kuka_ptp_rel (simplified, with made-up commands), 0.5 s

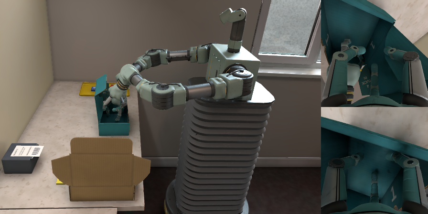R joints 79 19 -96 75 -135 88 46, 608 -102 802, 21 -4 -98, -96 20 -21, 60, tips 0 -37 147, 33 19 146, -33 19 147. L joints 83 17 -86 85 -141 82 103, 637 3 916, 44 -21 -87, 55 83 8, 50, tips 0 34 147, 29 -16 147, -29 -17 146. Torso joints 339. Base. Camera 547 1366 1627, -12 -88 -46, -99 9 8

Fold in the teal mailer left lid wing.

R: GRIP(63.1)
L: PTP_REL {A1 2.01, A2 6.74, A3 -0.61, A4 0.26, A5 15.62, A6 1.59, A7 -25.62}
L: GRIP(51.5)
L: SET_thumb({thumb_x 0.0, thumb_y -0.2, thumb_z 0.5})
